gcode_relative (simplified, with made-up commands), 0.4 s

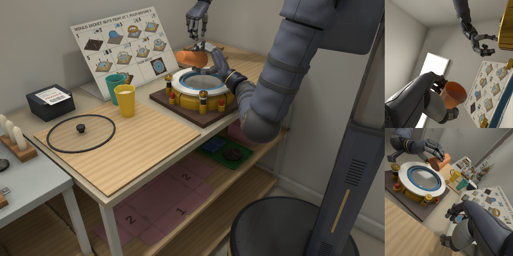R 600 -268 973, 0 0 -100, 14 99 0, 40, tips 14 19 124, 24 74 125, 6 75 125, -10 40 66, -21 39 60. L 474 -8 978, 98 14 -12, -17 43 -88, 49, tips 15 -16 124, 21 -81 125, 4 -79 125, -13 -77 122, -28 -76 109. Base. Camera -28 913 1396, 41 -72 -56, -87 -49 -1

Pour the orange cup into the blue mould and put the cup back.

T1 G91 G1 X0.0 Y0.0 Z0.0 A0.0 B0.0 C0.0 S41.0
T2 G91 G1 X4.6 Y12.3 Z-5.5 A-15.1 B4.2 C-0.7 S34.0
